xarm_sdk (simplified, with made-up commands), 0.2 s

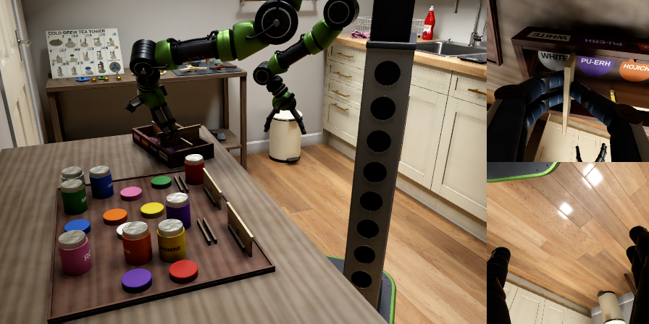R 246 -268 771, -2 -16 -99, 100 -1 -2, 126, tips 0 -75 146, 12 74 147, -12 74 147. L 460 252 900, -27 -14 -95, 79 -60 -14, 0, tips 0 8 143, 12 -8 145, -12 -8 145. Base. Camera -155 1281 1308, 32 -86 -39, -94 -35 0
right.set_servo_cartesian([246.2, -268.2, 770.6, -179.0, 9.0, 89.4])
right.set_gripper_position(850)
right.move_thumb(0.0, -74.9, 145.6)
right.move_index(11.5, 73.7, 146.7)
right.move_middle(-11.5, 73.7, 146.7)
left.set_servo_cartesian([459.6, 251.8, 900.2, -171.7, 15.8, 55.2])
left.set_gripper_position(0)
left.move_thumb(0.0, 8.0, 143.2)
left.move_index(11.5, -8.2, 145.3)
left.move_middle(-11.5, -8.1, 145.3)
base.move(0.0, 0.0, 0.0)

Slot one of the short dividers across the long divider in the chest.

right.set_servo_cartesian([246.4, -268.3, 770.5, -179.0, 9.1, 89.4])
right.move_index(11.5, 73.6, 146.8)
right.move_middle(-11.5, 73.6, 146.8)
left.set_servo_cartesian([459.6, 251.6, 896.6, -171.6, 15.8, 55.2])
left.set_gripper_position(3)
left.move_thumb(0.0, -22.0, 124.2)
left.move_index(11.5, 18.8, 128.3)
left.move_middle(-11.5, 19.7, 128.5)
